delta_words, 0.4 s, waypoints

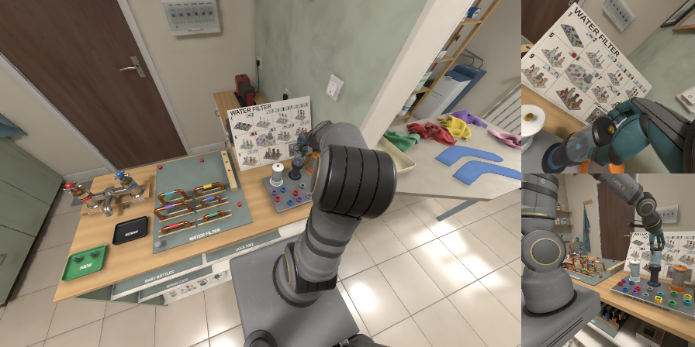R 170 501 532, -1 100 9, -8 -9 99, 43, tips 13 11 104, 18 67 105, 3 66 105. Base. Head -19 51. Camera 1545, 0 78 63, 100 0 0

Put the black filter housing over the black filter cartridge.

R down 45 cw 1 close 14t500518497i500489498m500494499
